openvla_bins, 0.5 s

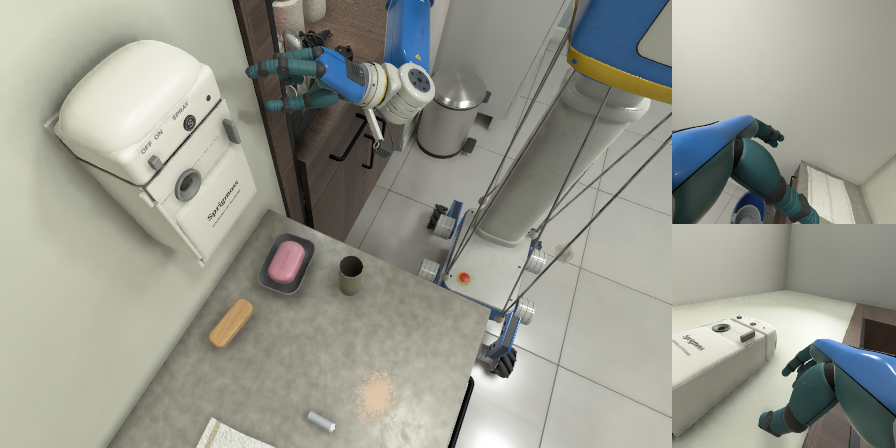R -93 -180 521, -98 18 8, -12 -26 -96, 40, tips 15 9 124, 15 85 126, 6 43 74. L 417 63 142, -84 29 45, -11 -92 38, 96, tips 15 12 123, 21 -106 124, 4 -106 125. Base. Camera 740, -1 -47 -88

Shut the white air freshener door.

done
